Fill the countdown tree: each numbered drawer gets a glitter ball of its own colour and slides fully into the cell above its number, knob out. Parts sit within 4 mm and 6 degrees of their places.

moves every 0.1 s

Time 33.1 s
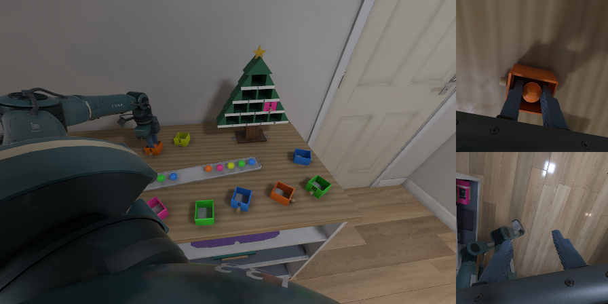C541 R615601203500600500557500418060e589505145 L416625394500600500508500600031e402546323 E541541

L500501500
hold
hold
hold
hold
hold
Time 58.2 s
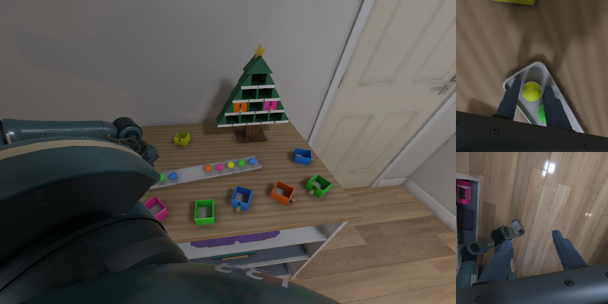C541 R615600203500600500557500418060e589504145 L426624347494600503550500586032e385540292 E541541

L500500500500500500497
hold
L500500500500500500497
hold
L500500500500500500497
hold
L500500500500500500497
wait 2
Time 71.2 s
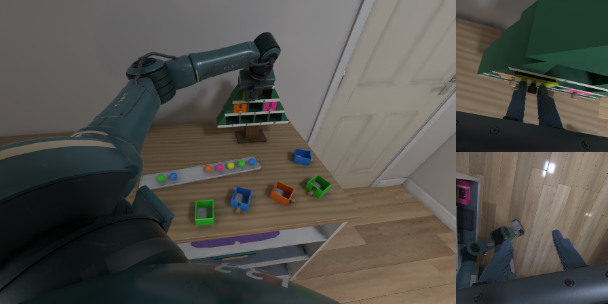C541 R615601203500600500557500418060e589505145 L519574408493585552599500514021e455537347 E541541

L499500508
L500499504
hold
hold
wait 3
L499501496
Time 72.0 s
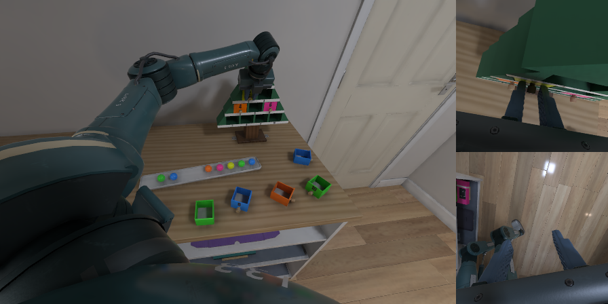C541 R615601203500600500557500418060e589505145 L519574409493585552599500513020e456537347 E541541

L500501489
L503500477
L504499468500500500515
L505500462
L504501462
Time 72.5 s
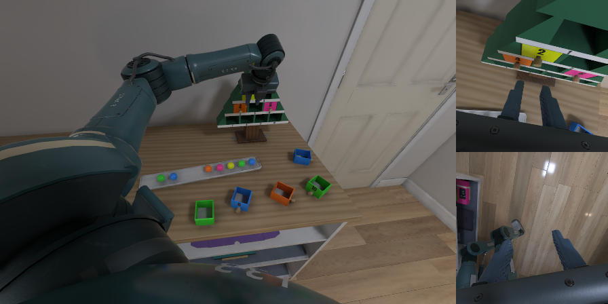C541 R615601203500600500557500418060e589505145 L521574396493585552599500513030e452537347 E541541

L504500471
L502500481500499500500
L501500491
hold
hold
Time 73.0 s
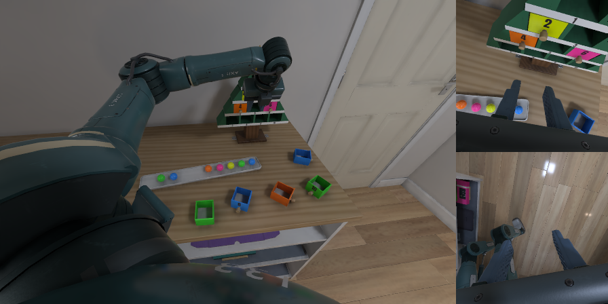C541 R615601203500600500557500418060e589505145 L522574387493585553599500514035e452537347 E541541

hold
B502497505
B506491515
B511485526
B515480536
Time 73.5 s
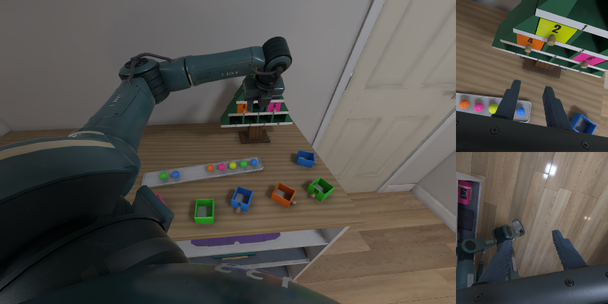C541 R615601203500600500557500418060e587505144 L522574387493585553599500514035e452537348 E541541

B519475544
B522471552
B524468556
B526466560
B527465562
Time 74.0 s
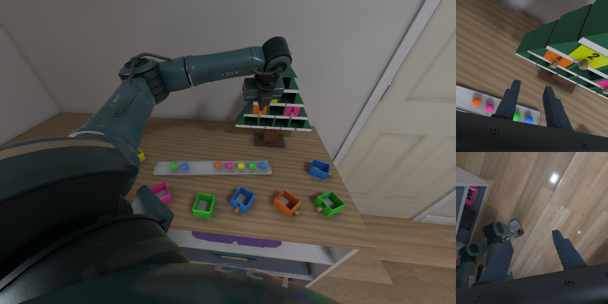C541 R615601203500600500557500418060e585505144 L522574388493585553599500514035e452537348 E541541

B527466562
B526467560
B524470555
B521473549
B517477541
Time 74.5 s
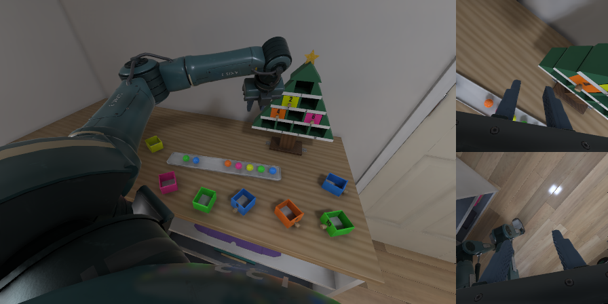C541 R615601203500600500557500418060e586505144 L522574387493585552599500513035e452537348 E541541

B514482533
B509488522
B505494511
hold
hold
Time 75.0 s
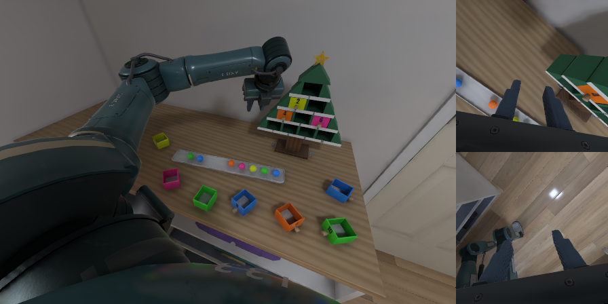C541 R615601203500600500557500418060e589505145 L522574387493585552599500514035e452537347 E541541

hold
hold
hold
E490502
E469505
E446507
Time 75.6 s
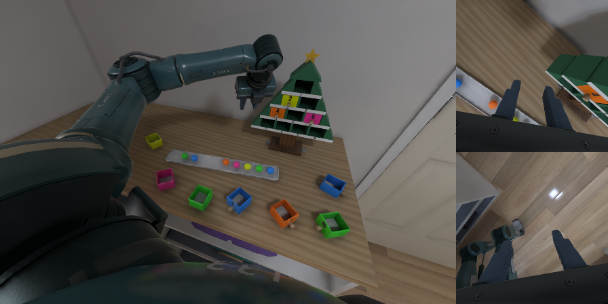C541 R616600210500600500562500421060e594504151 L511573389490585552598500520035e444537344 E537542

E439508
E453506
hold
hold
hold
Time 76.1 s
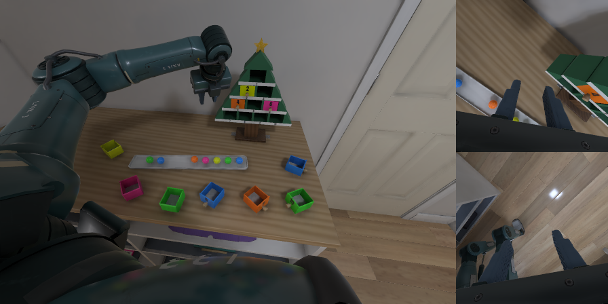C543 R618600234500600500576500435060e608504172 L480573388480585549592500539035e423536331 E526543

hold
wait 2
L497507495498498499500
L494516488496495499503
L488531479493490497500
L485543471491487495500
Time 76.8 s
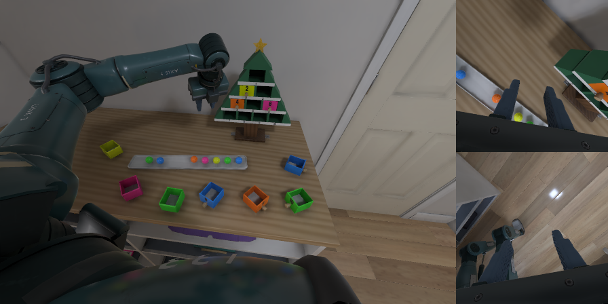C543 R618600234500600500576500435060e608504172 L477580383478588543589500546038e420539330 E526543

L482551465489484493500
L481553463489484493500
L482555467490485493500
L485552475492487493500
L490539485494492495500
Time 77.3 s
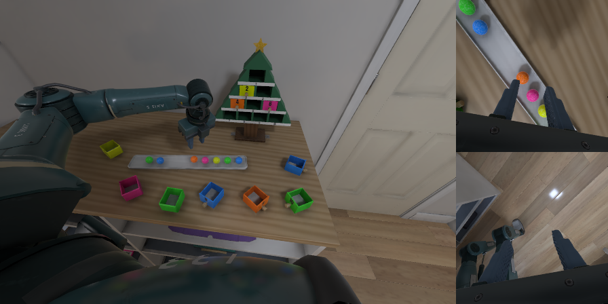C543 R618600234500600500576500435060e608504172 L468608366481596521573500568038e410549325 E526543

L494524492497496498500
L497511497499498499500
hold
hold
hold
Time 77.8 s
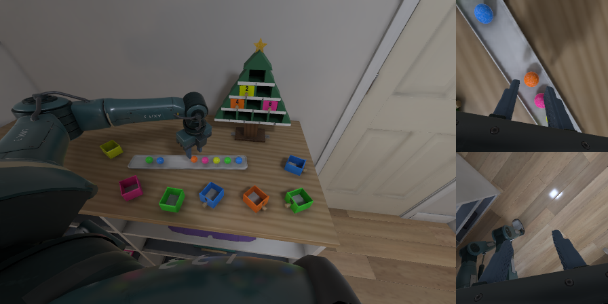C543 R618600234500600500576500435060e608504172 L466614364483597517570500571038e408552323 E526543

L498507502500501500497
L496515503
L495521504500501500500
L495522505
L497517503
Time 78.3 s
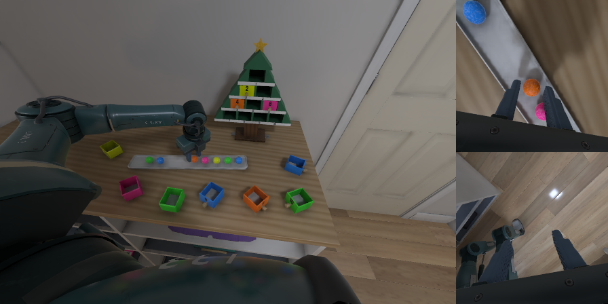C543 R618600234500600500576500435060e608504172 L464622366483597517571500570035e408554323 E526543

L498510502
L499505501
hold
hold
L501499500500500500497
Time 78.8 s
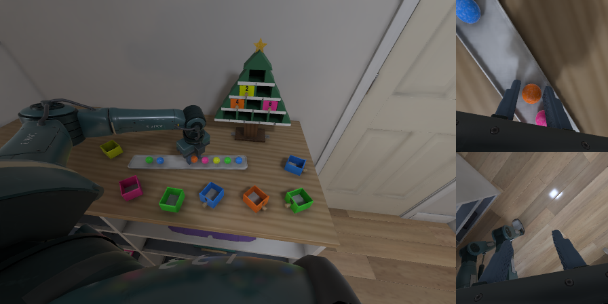C543 R618600234500600500576500435060e608504172 L464625366483597517571500570035e408555323 E526543

hold
L500500500500500500497
hold
L500500500500500500497
hold
